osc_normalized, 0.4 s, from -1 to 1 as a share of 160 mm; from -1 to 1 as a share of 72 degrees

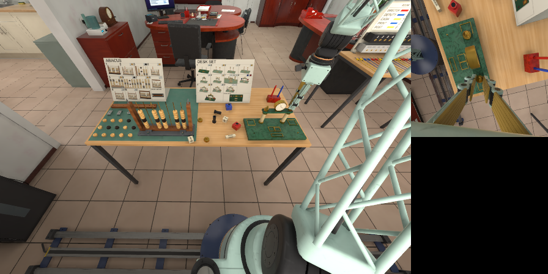R 710 -298 933, 0 0 -100, 92 -38 0, 22. Base. Camera 55 211 1447, 62 1 -79, 1 -100 0

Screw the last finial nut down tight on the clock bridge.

[0.000, 0.000, 0.000, 0.000, 0.001, 0.497, 0.75, 0.000, 0.000, 0.000]
